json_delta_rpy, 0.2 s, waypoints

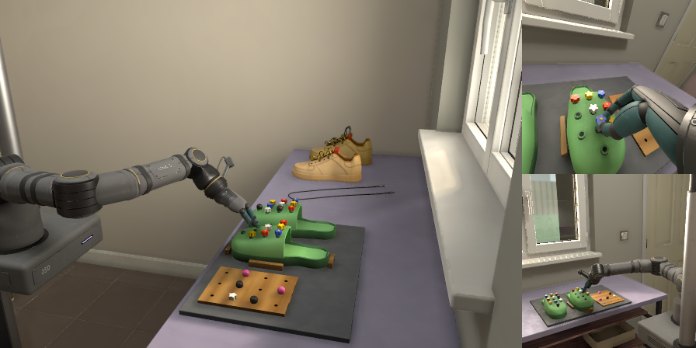R 602 228 112, 40 39 -83, 70 -71 0, 5, tips 13 26 104, 13 49 106, 5 37 55. Base. Camera 919 -798 617, -26 91 -33, 96 27 -1

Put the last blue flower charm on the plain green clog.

{"arm": {"position": {"x": 1.3, "y": 1.5, "z": -6.7}, "rotation": {"roll": 0.1, "pitch": -0.2, "yaw": 1.0}, "grip": 0.00, "thumb": {"thumb_x": 0.0, "thumb_y": 5.0, "thumb_z": -1.5}, "index": {"index_x": 0.5, "index_y": -5.0, "index_z": -1.5}, "middle": {"middle_x": -0.1, "middle_y": -0.1, "middle_z": -0.3}}}
